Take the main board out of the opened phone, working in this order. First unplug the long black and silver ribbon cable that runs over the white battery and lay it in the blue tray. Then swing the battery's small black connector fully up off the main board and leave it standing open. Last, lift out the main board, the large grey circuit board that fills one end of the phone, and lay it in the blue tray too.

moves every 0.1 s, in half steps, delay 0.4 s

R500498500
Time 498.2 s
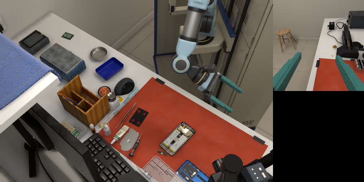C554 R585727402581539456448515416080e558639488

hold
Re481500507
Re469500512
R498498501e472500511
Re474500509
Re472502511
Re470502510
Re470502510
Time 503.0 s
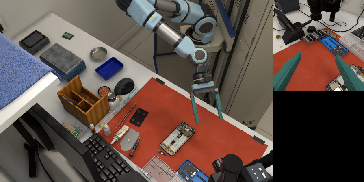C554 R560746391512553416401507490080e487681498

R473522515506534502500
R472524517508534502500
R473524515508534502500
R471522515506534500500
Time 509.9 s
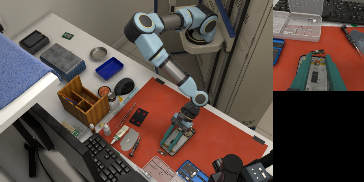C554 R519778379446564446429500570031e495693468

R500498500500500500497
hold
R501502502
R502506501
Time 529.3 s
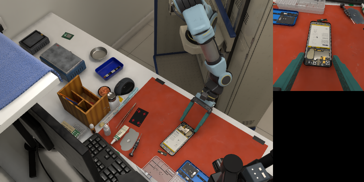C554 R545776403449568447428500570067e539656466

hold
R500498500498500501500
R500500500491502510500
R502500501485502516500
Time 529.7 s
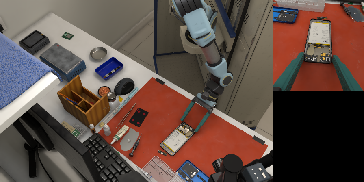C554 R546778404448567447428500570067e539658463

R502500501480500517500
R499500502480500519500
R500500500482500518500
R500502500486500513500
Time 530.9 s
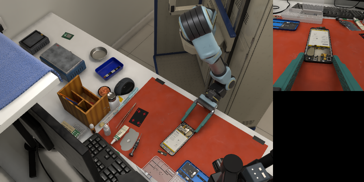C554 R546779404437543436429500570067e545671448

hold
R500498500500500500497
hold
R499498502
hold
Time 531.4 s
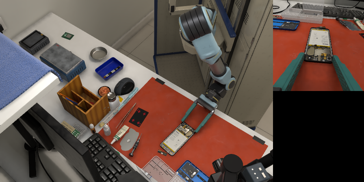C554 R546779404437543436429500570064e545671448

hold
hold
R500496500502500499500
R500496500505500497500
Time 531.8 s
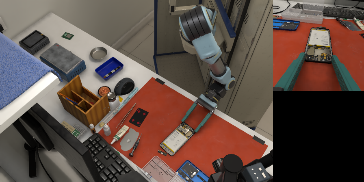C554 R546779404437543436429500570062e545671448

R500494500505500495500
R500494500504500495500
R500496500503500497500
R499498502
hold
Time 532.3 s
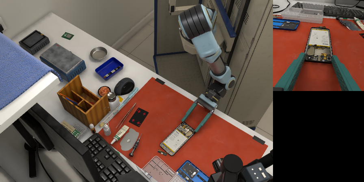C554 R546779404437545437429500570062e545670449

hold
R500498500506500493500
R500500500514500487500
R500500500517500484500
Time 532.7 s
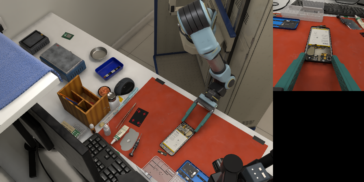C554 R546778403439549438429500570062e544668452

R499500502517502484500
R499498502515500484500
R500498500515500484500
R498500499515500485500
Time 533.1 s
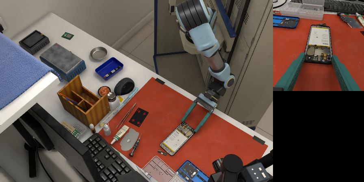C554 R546778403441554440429500570062e542665455

R500500500514500487500
R499498502509500492500
hold
hold
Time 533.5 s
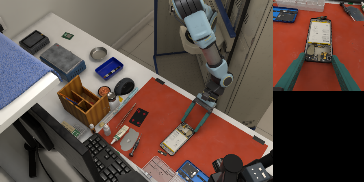C554 R546779403448568448429500570062e539659463

hold
hold
R501498502
R503498503
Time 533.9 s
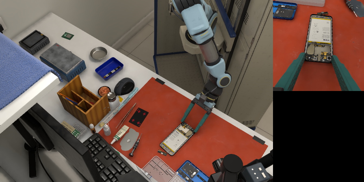C554 R545779403453574453429500570062e537656466

R505496504
R505498505
R504498507
R505500505498500501500
R505500504
R503500503497500503500
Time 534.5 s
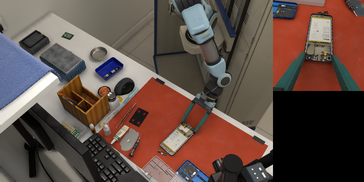C554 R546778404453574453429500570062e538656467

R501500502497500503500
hold
hold
hold
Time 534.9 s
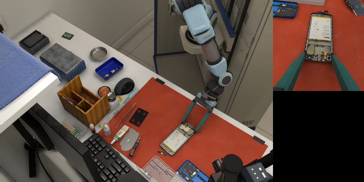C554 R547779405452574452429500570062e538656466

R499498502500500500508
hold
hold
hold
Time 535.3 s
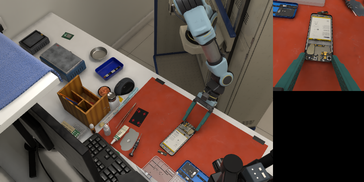C554 R547779405451572451429500570062e539657465

R499500498498500501500
R495500495495500505500
R493500494494500507500
R493500494494500507500
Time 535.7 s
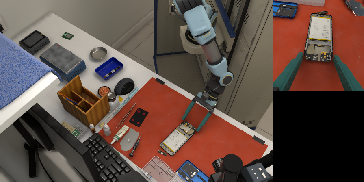C554 R547779405451572451429500570070e539657465

R495502496494500507500
R496502499492500506500
R498500499495500505500
hold
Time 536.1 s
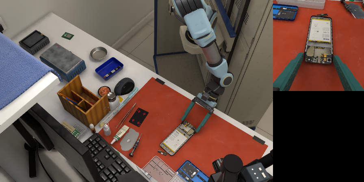C554 R546779404448568448429500570070e539659463

hold
hold
R500498500500500500496
hold
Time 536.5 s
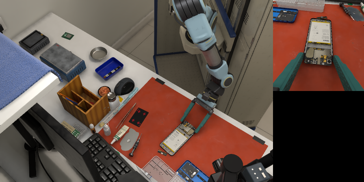C554 R546779404446565446429500570070e539661460

R500498500500500500496
hold
R499500502500500500496
hold
R499500502500500500496
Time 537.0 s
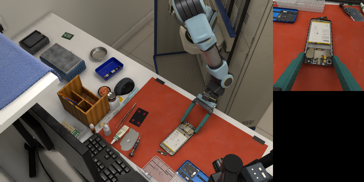C554 R546779403446565446429500570066e540661460

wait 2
R503494503
R507488506
R506480508
R506476508
R506472508
R505472505
